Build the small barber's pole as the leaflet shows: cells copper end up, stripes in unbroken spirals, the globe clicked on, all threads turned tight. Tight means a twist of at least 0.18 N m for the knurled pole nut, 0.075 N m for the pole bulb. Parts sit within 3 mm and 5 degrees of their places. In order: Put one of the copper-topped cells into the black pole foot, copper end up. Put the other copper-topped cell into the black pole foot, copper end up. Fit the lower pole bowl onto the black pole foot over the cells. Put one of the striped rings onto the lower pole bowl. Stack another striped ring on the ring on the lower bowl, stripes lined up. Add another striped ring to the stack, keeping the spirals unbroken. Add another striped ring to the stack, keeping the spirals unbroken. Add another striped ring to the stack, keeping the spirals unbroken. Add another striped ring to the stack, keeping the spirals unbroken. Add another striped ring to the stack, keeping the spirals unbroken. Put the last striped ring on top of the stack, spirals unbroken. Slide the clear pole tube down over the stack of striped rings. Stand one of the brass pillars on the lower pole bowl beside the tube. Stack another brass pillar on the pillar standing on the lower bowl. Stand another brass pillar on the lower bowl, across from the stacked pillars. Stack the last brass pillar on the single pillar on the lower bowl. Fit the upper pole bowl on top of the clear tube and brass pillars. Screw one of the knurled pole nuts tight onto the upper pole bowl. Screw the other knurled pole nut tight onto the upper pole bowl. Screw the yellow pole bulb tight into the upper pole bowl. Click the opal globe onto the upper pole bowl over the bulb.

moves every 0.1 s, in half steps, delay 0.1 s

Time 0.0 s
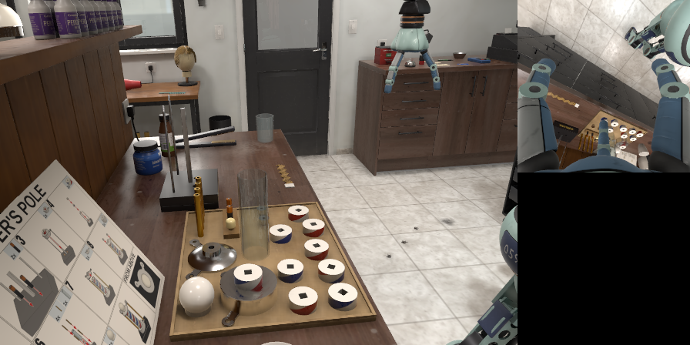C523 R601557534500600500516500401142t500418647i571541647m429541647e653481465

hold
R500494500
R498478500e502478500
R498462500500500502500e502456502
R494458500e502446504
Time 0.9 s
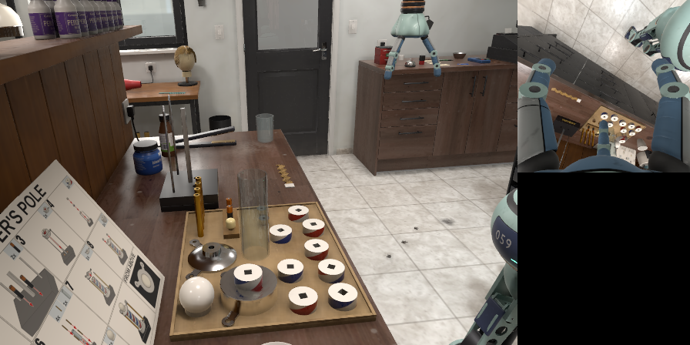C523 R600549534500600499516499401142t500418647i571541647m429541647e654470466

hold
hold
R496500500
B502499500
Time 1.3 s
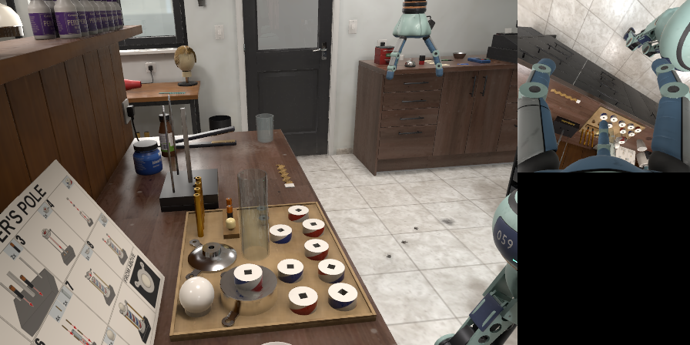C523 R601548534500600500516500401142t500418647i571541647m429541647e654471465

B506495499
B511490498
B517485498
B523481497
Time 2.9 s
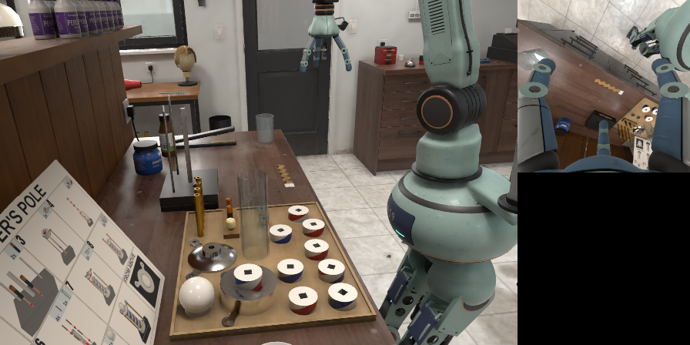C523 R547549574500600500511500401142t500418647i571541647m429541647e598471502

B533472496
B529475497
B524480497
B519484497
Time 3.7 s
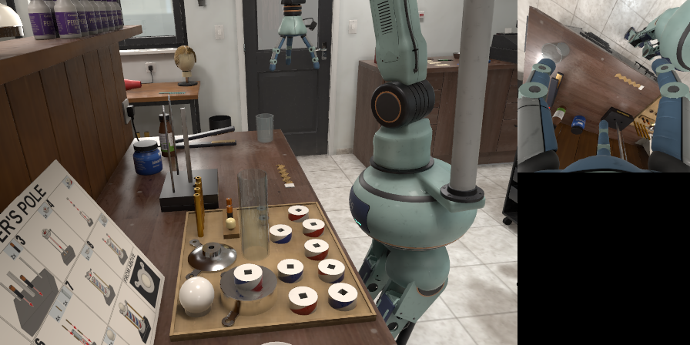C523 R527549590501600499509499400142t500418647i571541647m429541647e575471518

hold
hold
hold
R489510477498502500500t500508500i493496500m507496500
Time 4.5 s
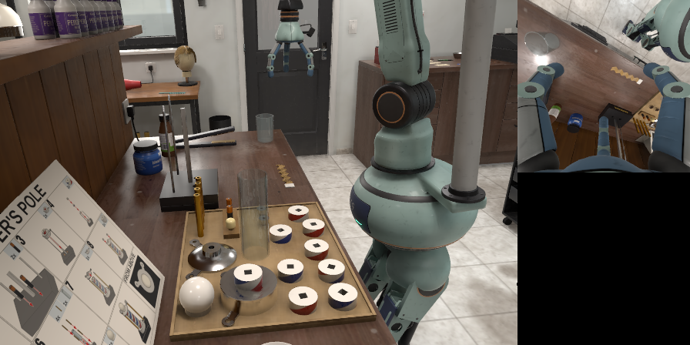C523 R522554577499600497506497400122t500431647i560535647m440535647e576470514

R461536408490510503500t500505500i491494500m509494500
R461538408490510505500t500506500i490494500m510494500
R461538408490510505500t500507500i490494500m510494500
R461538406490510503500t500508500i490494500m510494500
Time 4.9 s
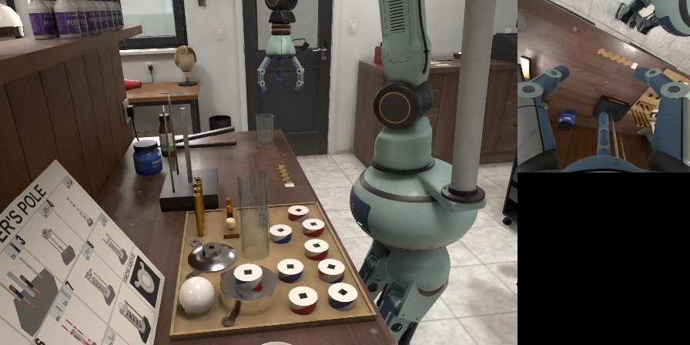C523 R514562556497600492498492400099t500438647i548528647m452528647e579469509

R461538408488512503500t500508500i490494500m510494500
R461536410488512505500t500508500i490494500m510494500
R461536408488512505500t500508500i489494500m511494500
R461538406488512503500t500508500i489494500m511494500
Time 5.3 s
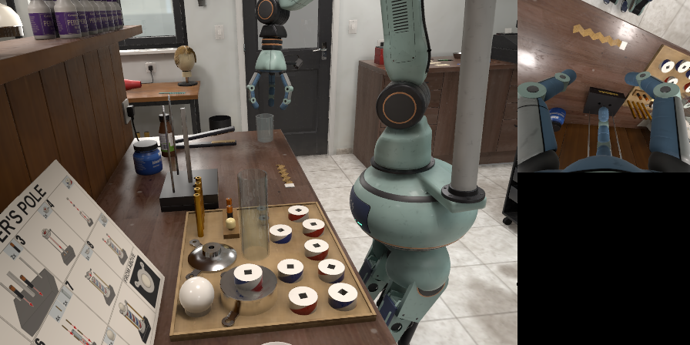C523 R505570536495599485490485402074t500448647i536521647m464521647e578469508

R461538406488510503500t500512500i489494500m511494500
R461538408488510503500t500512500i489494500m511494500
R461538408488512503500t500512500i491495500m509495500
R461536408488512503500t500512500i495497500m505497500
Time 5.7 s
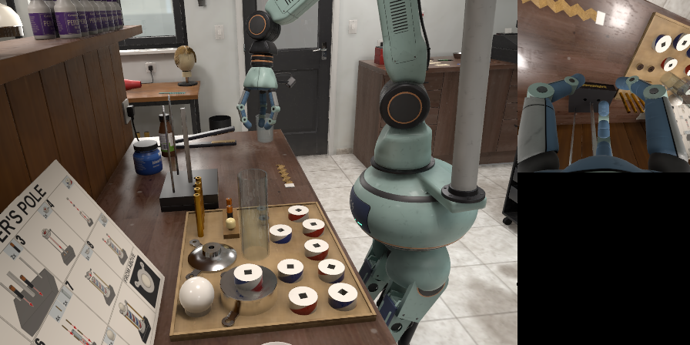C523 R497579515492597479482478404045t500462647i523514647m477514647e574470508

R459538406488512503500t500513500i497498500m503498500
R459538406488510503500t500504500i497498499m503498499
R461538408488510501500t500503498i493496497m507496497
R461538406488510501500t500504500i499500500m501500500
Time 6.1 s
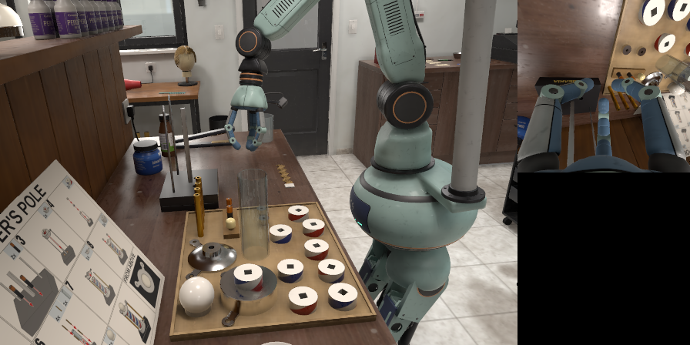C523 R488587494490596472474471408030t500473647i519511647m481511647e565472507

R461540408488508503500t500506499i495497498m505497498
R464550416490508503500t500510497i491495495m509495495
R471562433492508500500t500501501i503501501m497501501
R482562463494506500500
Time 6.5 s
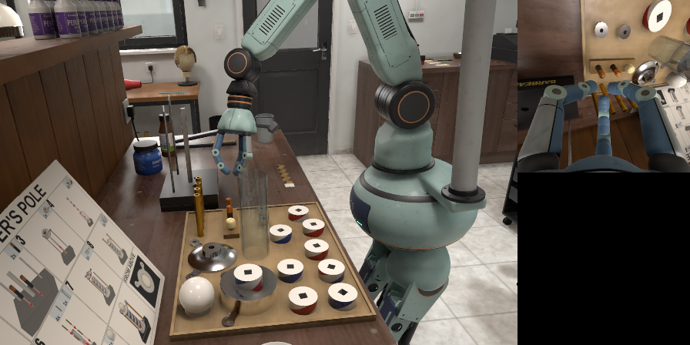C523 R481597475488594467468465412013t500482644i511507643m489507643e553477503

R491554488t500497502
R498532500t500499500i503502501m497502501
R500510500498500502500
hold
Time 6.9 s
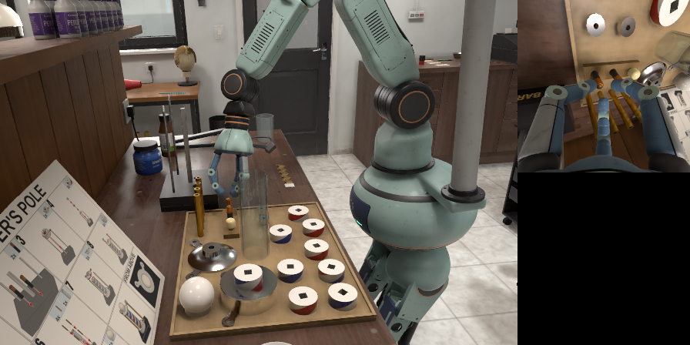C523 R479607472487593466466463413026t500479647i518510647m482510647e544482501

R500500500
R498504502
R494524502
R492542502
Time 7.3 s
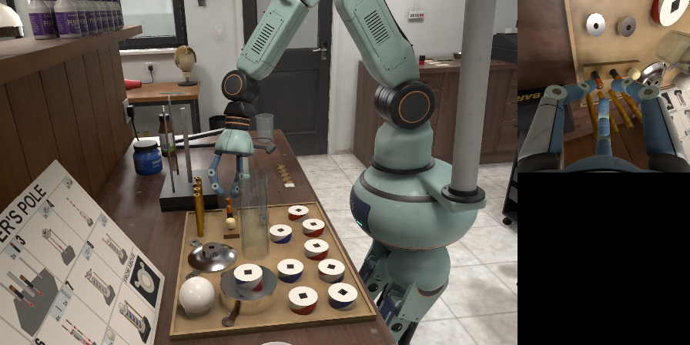C523 R479608472486593465467462414027t500479646i519511647m481511647e544482501

R494532500
hold
hold
hold
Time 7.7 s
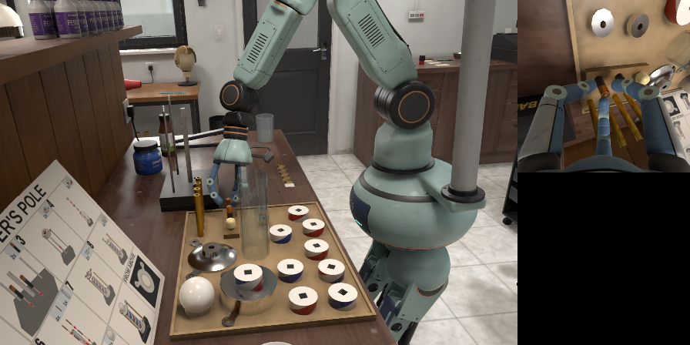C523 R478613472487593465467463414027t500479646i519511647m481511647e539485500

Rt500505500i496498500m504498500
hold
Rt500505500i496498500m504498500
Rt500505500i496497500m504497500
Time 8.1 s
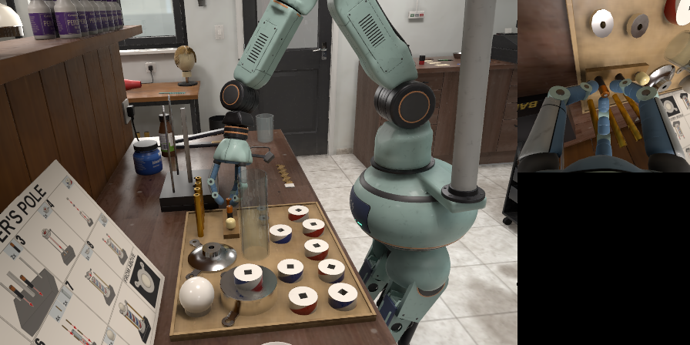C523 R478613472486593465467463414019t500483647i516509647m484509647e539485500

Rt500505500i496497500m504497500
Rt500505500i496497500m504497500
Rt500500499i499500500m503499500
Rt500504497i493496496m507497496
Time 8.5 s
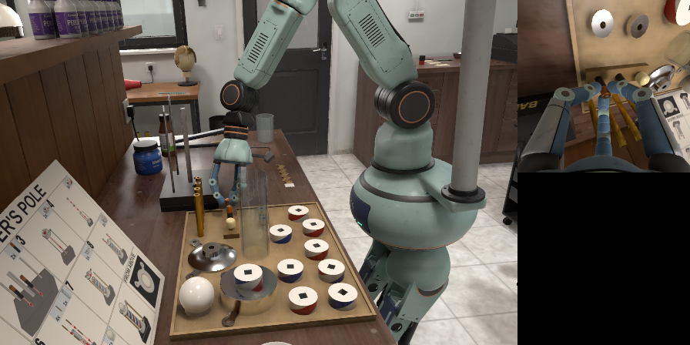C523 R478613472486593465467463414012t500487647i513507647m487507647e539485500

Rt500509495i487493492m512493492
Rt500513494i483491489m516491489
R500498500
R500484500m515492491
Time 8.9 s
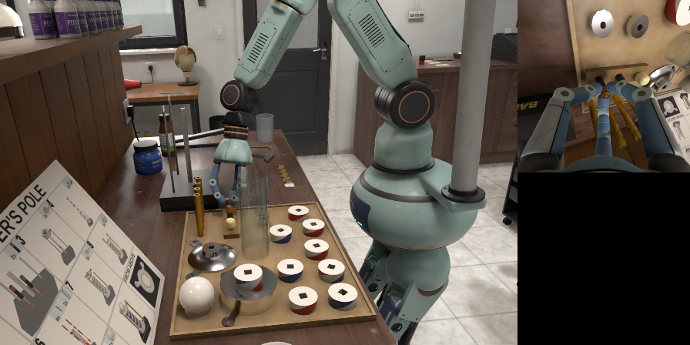C523 R478613472486593465467463413009t500489645i512506646m489506646e539485500

R500464502t500511495
R499442514
R496428530
R491440561502500498500
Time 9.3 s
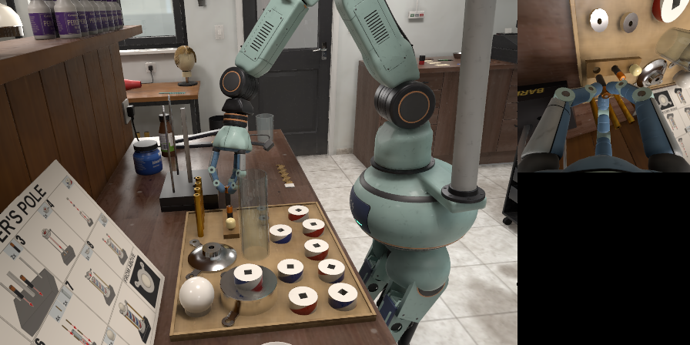C523 R478603475486593465467462414008t500489646i512506646m489506646e544481501

R486458587504500498500
R483468599504500498500
R483472601504500498500
R479474599504500498500
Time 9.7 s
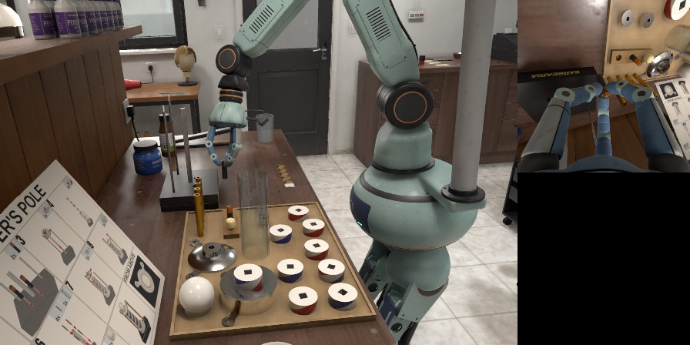C523 R475594493487593467466464413008t500489646i512506646m489506646e549478507

R471478596504500498500
R452488583504500500500
R434500570504500500500
R426522542504500498500
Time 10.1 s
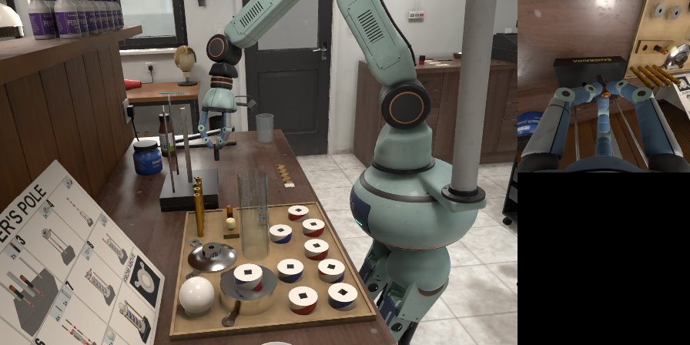C523 R466590513488594469466467412008t500489646i512506646m489506646e546481514

R429544516504500500500
R452550502
R480544499
R496524498
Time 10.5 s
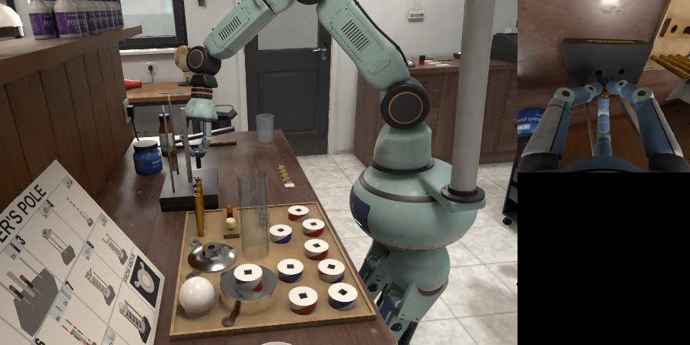C523 R454598517489595470466469411008t500489646i512506646m489506646e533490518

hold
R502500498
hold
R500502498
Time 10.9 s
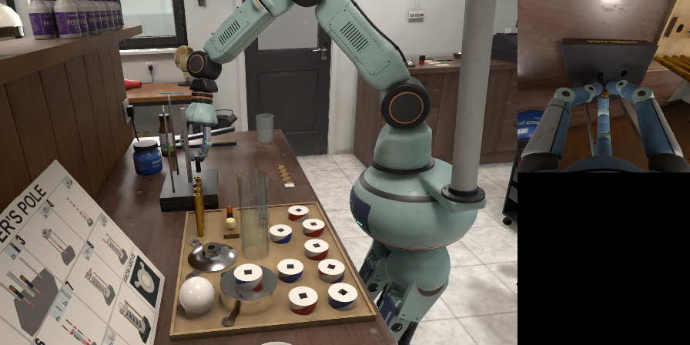C523 R454601517489595471466468411008t500489646i512506646m489506646e531491518

R496508494502500500500
R491514490504500500500
R491514490504500500500
R496510494
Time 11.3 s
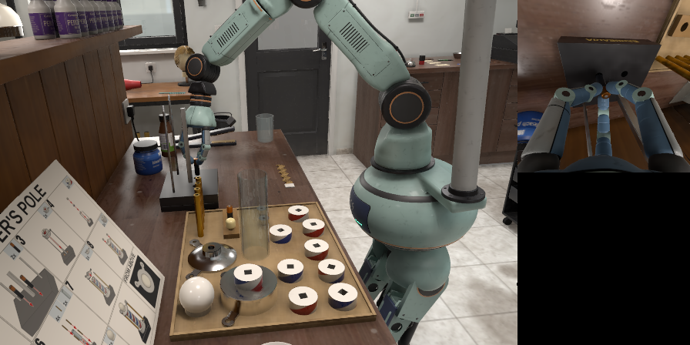C523 R453603515489595472466470411008t500489646i512506646m489506646e530492517

R498508498502500500500
R500506500
R500506500
R500508500t500511494i483493491m516493491
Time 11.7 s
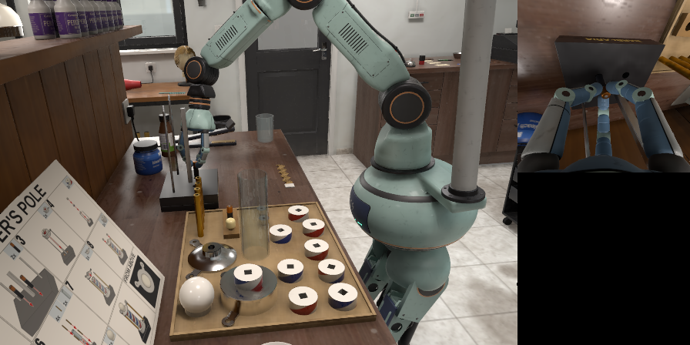C523 R453604515489596474466471410008t500489646i512506646m489506646e529493517

R500510500
R500508500
R500504500
hold
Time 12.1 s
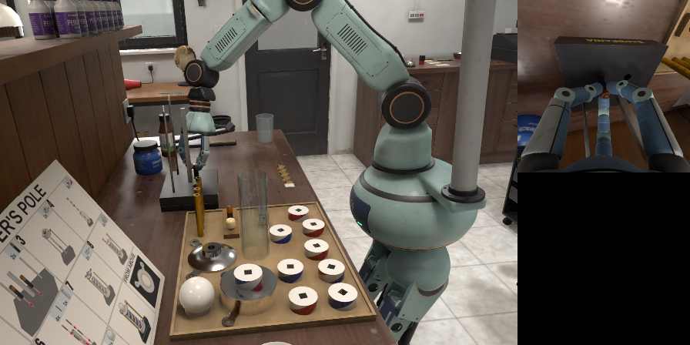C523 R453606515489596474466471410008t500489646i512507646m489506646e528494517

hold
R500510500
R500520500
R500522500
R500516500
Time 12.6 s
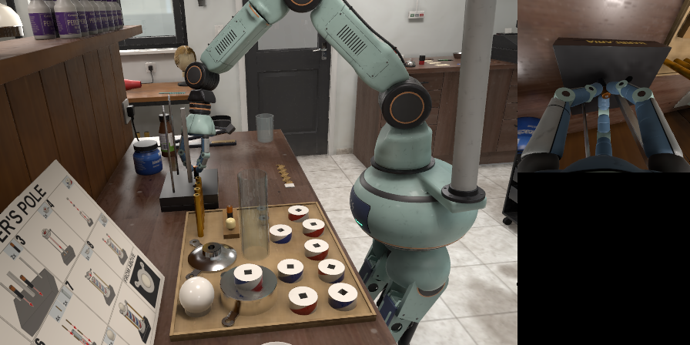C523 R453608515489596473466471410008t500489646i512507646m489506646e527495517

R500510500
hold
hold
Rt500507496i487494493m512494493
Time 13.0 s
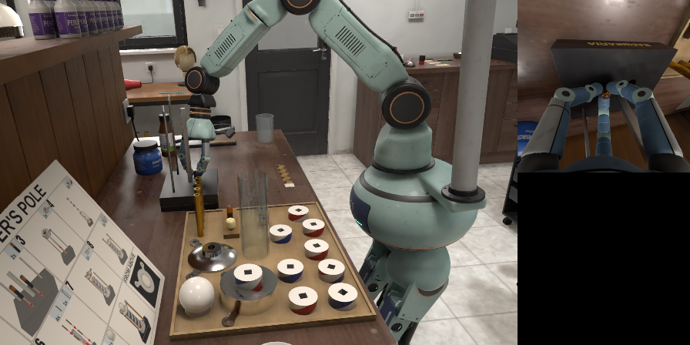C523 R453611515489596473466471410008t500489646i512507646m489506646e526496517

Rt500503499i495498498m504498498
R500500498t500499500i501501500m499501500
Rt500497500i503502500m498502500
R500500500t500495500i504502500m496502500
Rt500491500i506503500m494503500
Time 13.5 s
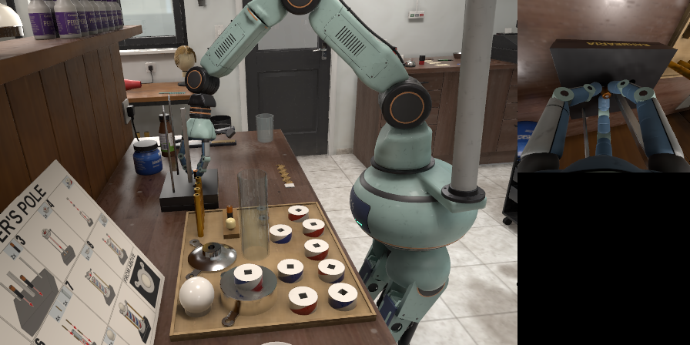C523 R453611515489596474466471410014t500487646i514508646m487508646e526495517

Ri504502500
hold
Rt500498501
hold
R500496500
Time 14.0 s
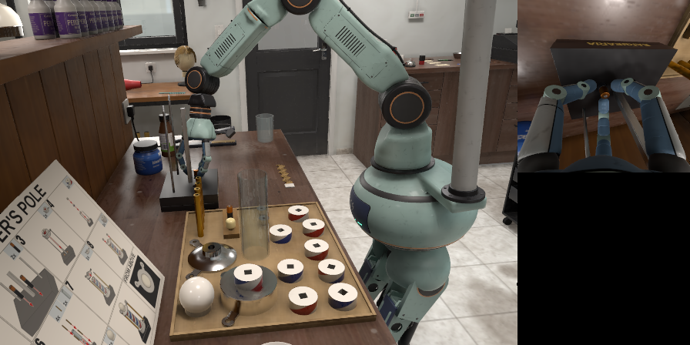C523 R453611515489596474466471410026t500479646i518510646m481511646e526495517

R502474500
R510450499498498500500
R540440498498496500500
R568442490498494500500
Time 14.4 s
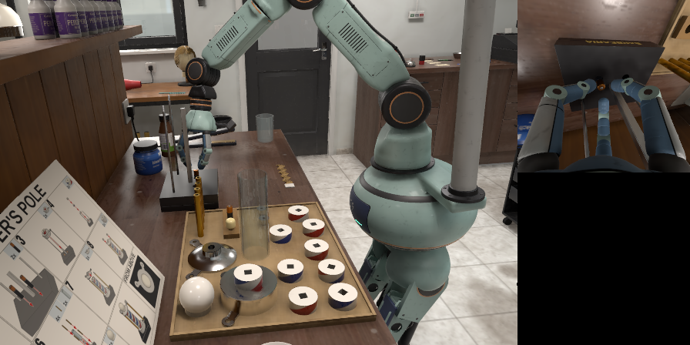C523 R454603515489596473467471410027t500478647i518510646m481511646e529493517

R576458466496494500500
R571478438496494498500
R554490415496492498500
R537496402496490498500
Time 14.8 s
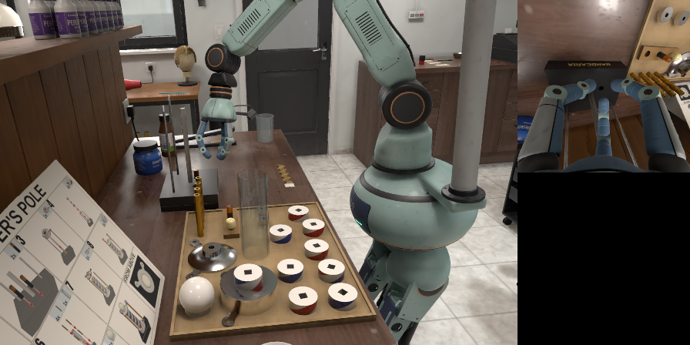C523 R470595505490595470471468410027t500478647i518510646m481511646e543482513

R527500396496490500500
R521500395494492500500
R519500397494492500500
R519504395494492500500
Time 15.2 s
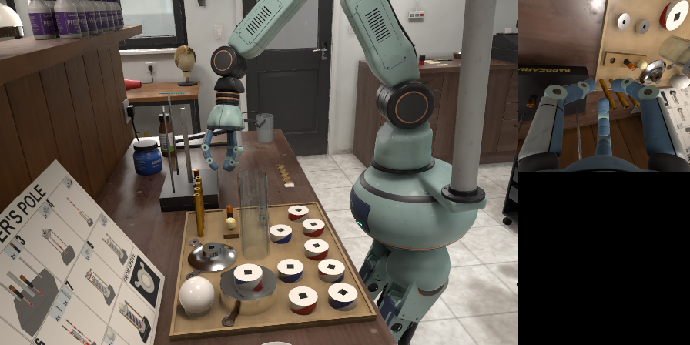C523 R476595482492594467477466409027t500478647i518510646m481511646e547479505

R517518403494494500500
R514536417496494500500
R508548454
R501550484498498500500
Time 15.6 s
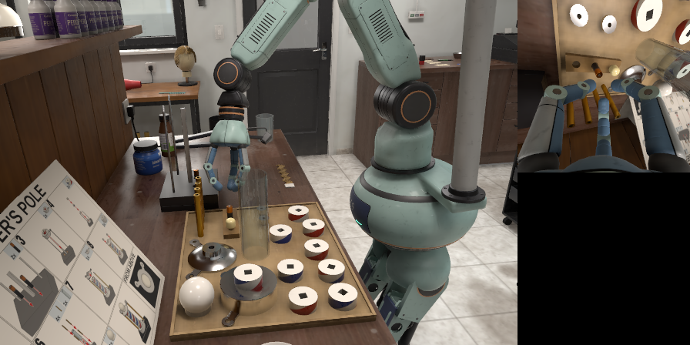C523 R479600463493593464482464409027t500478647i518510646m481511646e546481498

R500532498
R500510502498500500500
hold
hold
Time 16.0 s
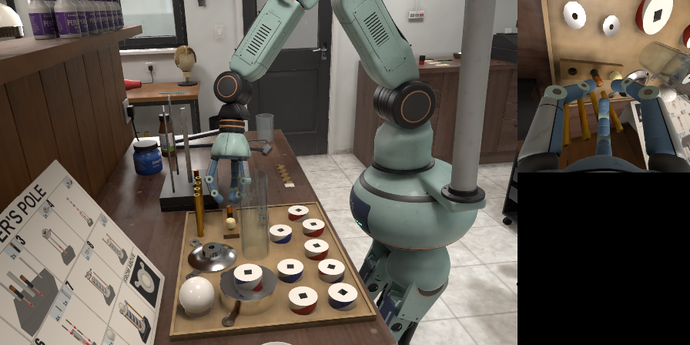C523 R479606462493593463482463409027t500478647i518510646m481511646e542483497

R498512500
R498526500
R498532502
R498528502500500502500
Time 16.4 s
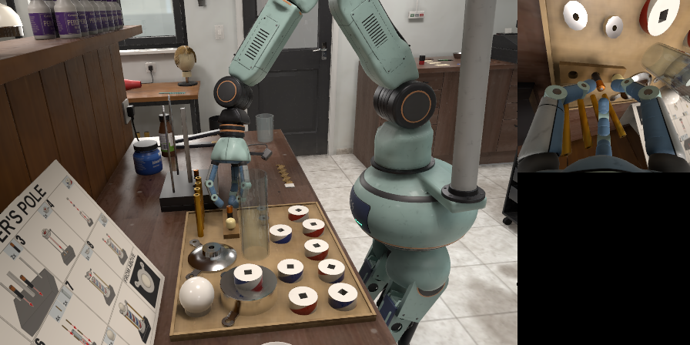C523 R479610462493593463482463409027t500478647i518510646m481511646e540484497

R498518500
R500506500
hold
hold
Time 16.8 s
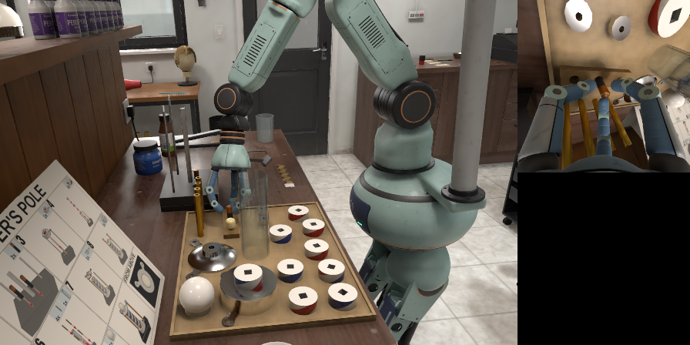C523 R479613462493593463482463409027t500478647i518510646m481511646e537486496

Rt500505500i496498500m504498500
hold
Rt500506500i496498500m504498500
Rt500505500i496498500m504498500
Rt500505500i496498500m504498500
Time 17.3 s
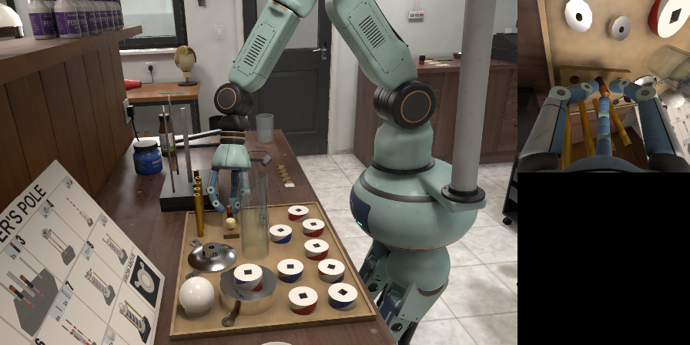C523 R479613462493593463482463409018t500483647i515509647m485509646e537486496

Rt500505500i496497500m504497500
Rt500501500i498499500m502499500
Rt500505497i494496496m506496496
Rt500510494i488493492m512493492
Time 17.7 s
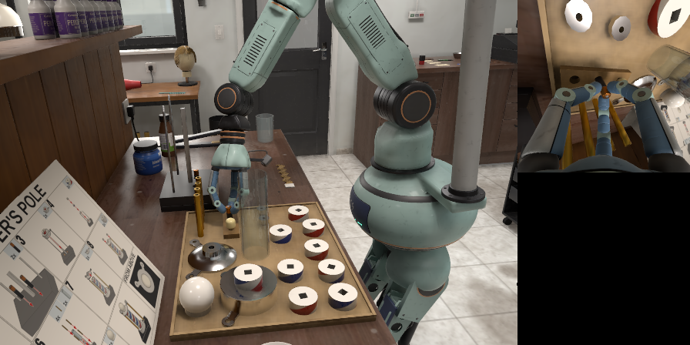C523 R479613462493593463482463409012t500487647i513507647m487508647e537486496

Rt500513493i484491490m516491490
R500496500
R500480500
R500462500500504498500
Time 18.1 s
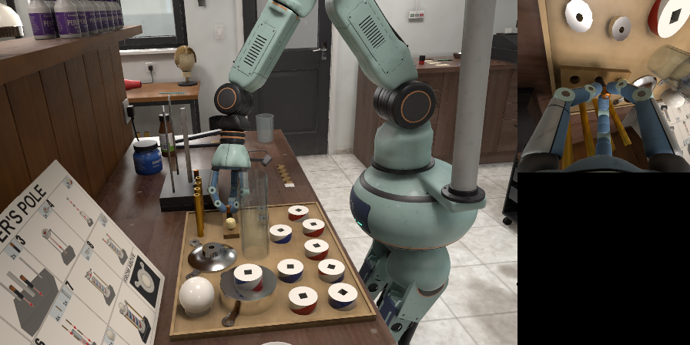C523 R479613463493593463482463409009t500489646i511506646m488506646e537486496

R498446502504524492500
R496436506507544488500
R491440514511556485500
R485450521511560483500
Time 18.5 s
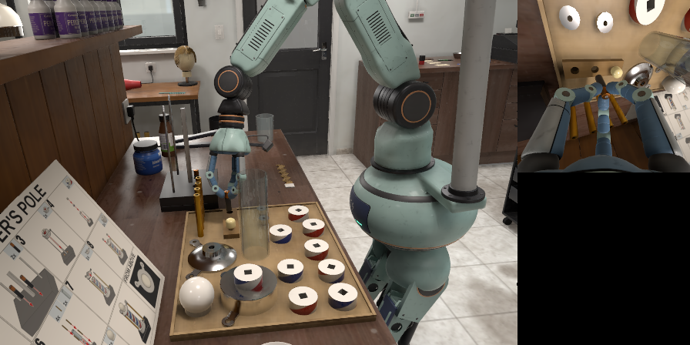C523 R478602463491594468465467413009t500489646i511506646m488506646e545481497

R477462529511562485500
R474474535509562489500
R472486538510564491500
R474492537510564491500
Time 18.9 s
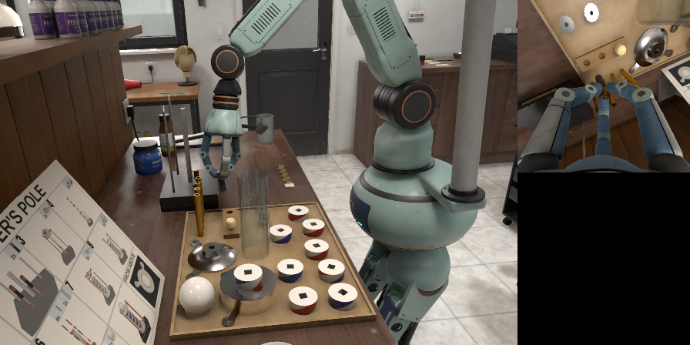C523 R474593470489597480426478436009t500489646i511506646m488506646e549479498

R474496537510564493500
R472498540510564497500
R472500540508564500500
R474500537508564502500
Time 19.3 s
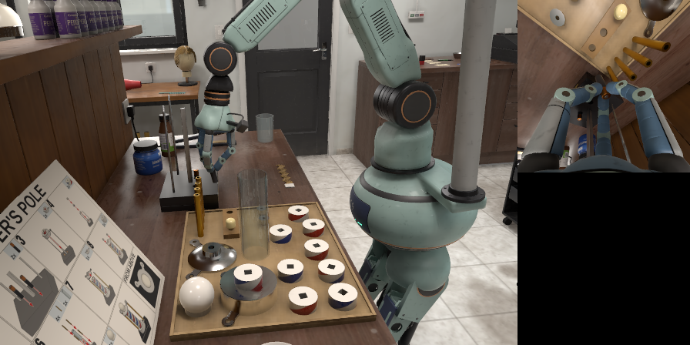C523 R468592479487599493404485476009t500489646i511506646m488506646e547480498

R474500539508564504500
R472498540508564508500m515493491
R470498542509564510500
R470502542507564510500
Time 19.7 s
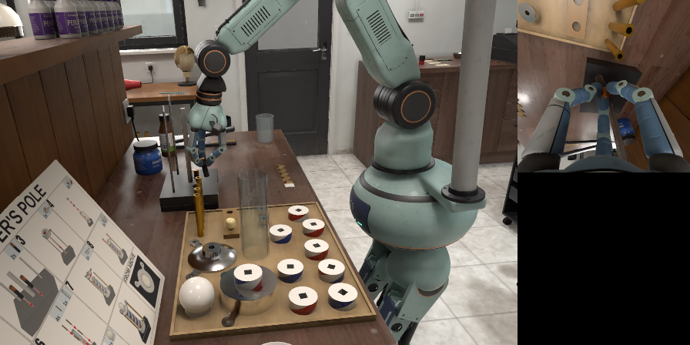C523 R462592488484598506404483523009t500489646i511506646m488506646e544482498

R472512541505562512500
R472520540505560514500
R481534525505550512500i484492491
R491540513505538510500
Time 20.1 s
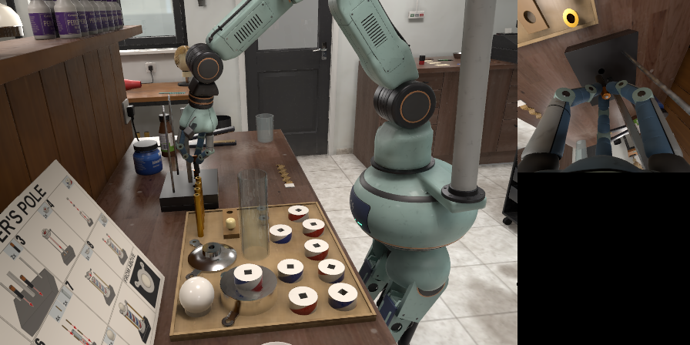C523 R455594497482597518427474563009t500489646i511506646m489507646e539485498

R498526502502518508500
hold
R502500500
R500500500500500500500
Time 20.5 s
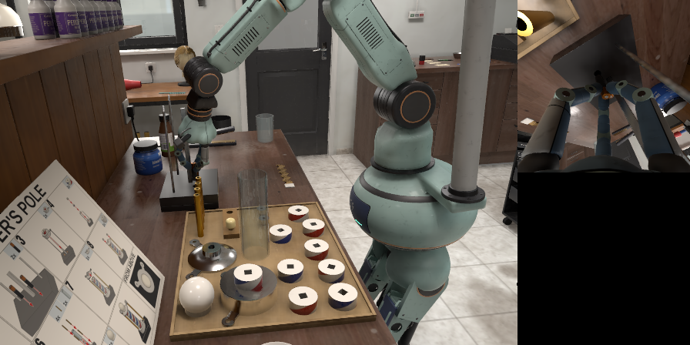C523 R454600499480595523440469574008t500489646i511506646m489507646e536487497

R500502500
R498510502502500500500
R498518504504500500500
R498518502
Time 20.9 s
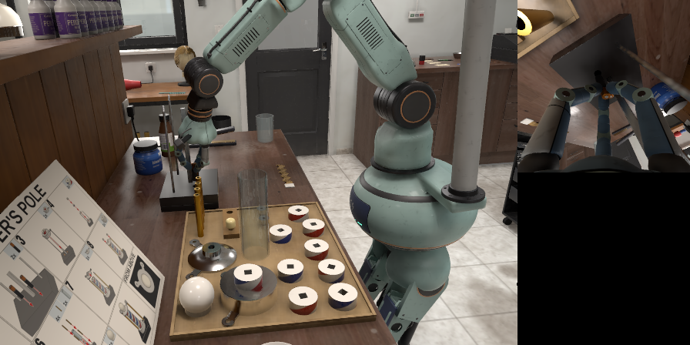C523 R454600499480595524440469574008t500489646i511506646m489507646e535488497

R498516502502500500500
R500512502
R500506500i483493490m515494492
R500504500
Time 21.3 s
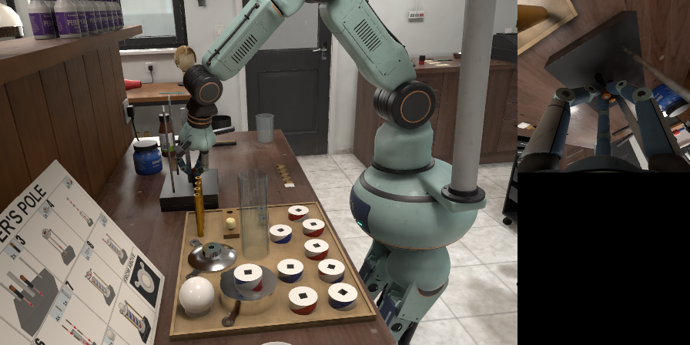C523 R454604500480595526440468573008t500489646i511506646m489507646e533489496

R500508500
R500510500
R500508500
R500504500
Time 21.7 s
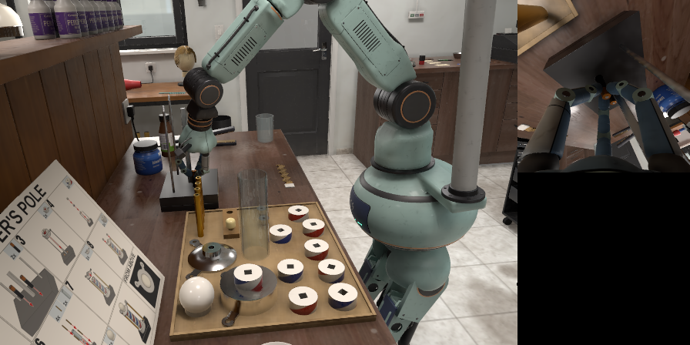C523 R454606500480595526440468573008t500489646i511507646m489507646e532490496

hold
hold
R500510500
R500520500
